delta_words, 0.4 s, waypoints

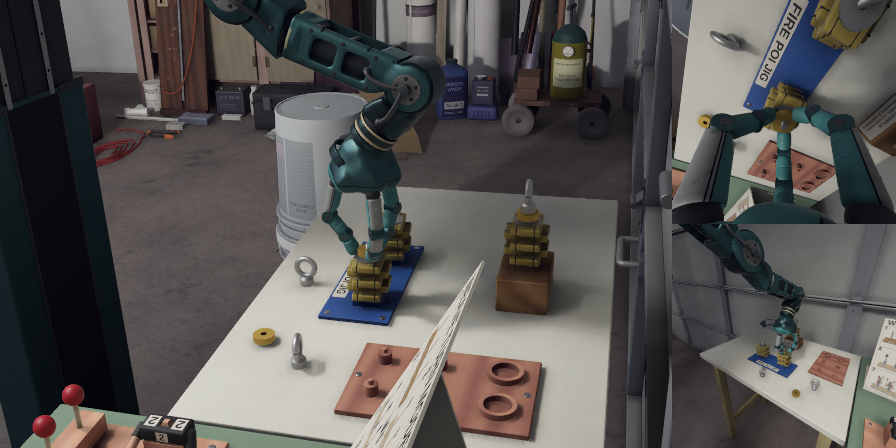R 14 555 1137, 0 100 -1, 96 0 -29, 23, tips 0 -20 152, 17 10 152, -17 10 152. Base. Camera 647, -2 42 91, 100 5 0

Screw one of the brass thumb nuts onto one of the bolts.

R left 1 near 1 cw 51 close 15t500512495i487492493m513492493 B500500500
